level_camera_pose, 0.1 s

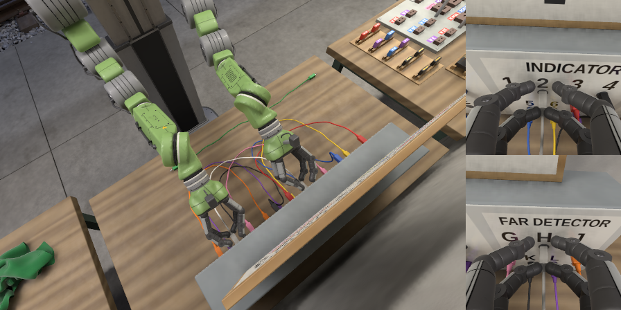R -57 568 55, 47 54 -70, -81 -6 -59, 20, tips 18 -18 146, 18 18 146, -18 10 141, -18 -10 142. L 131 568 190, 50 53 -69, -81 -1 -59, 21, tips 18 18 147, 18 -19 146, -18 -10 142, -18 9 142. Base. Camera 710, -9 90 43, 100 10 0
R486642264547554430419494441020t500500500i500500500m500500500r500500500 L533642297550553431419499441021t500500500i500500500m500500500r500500500 B500500500

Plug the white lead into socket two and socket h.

R486642263547552429419493441020m500482493r500517493 L533642297550551430419499441021m500518493r500483493 B501500500
